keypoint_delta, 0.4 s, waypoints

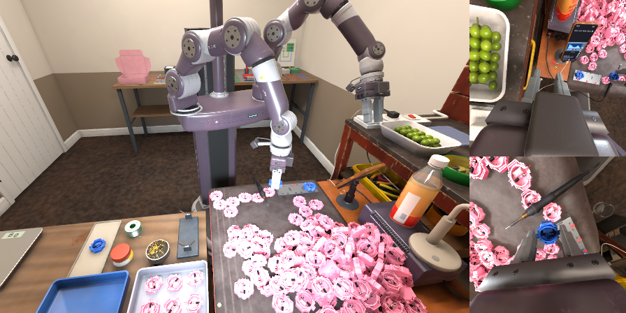R 150 482 586, 0 100 -1, 25 1 97, 46. L 485 286 688, 7 87 -49, -99 -1 -15, 30. Base. Camera 1303, 0 54 84, 100 0 0

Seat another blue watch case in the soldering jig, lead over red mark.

R573502528522500503483499498 B500500500
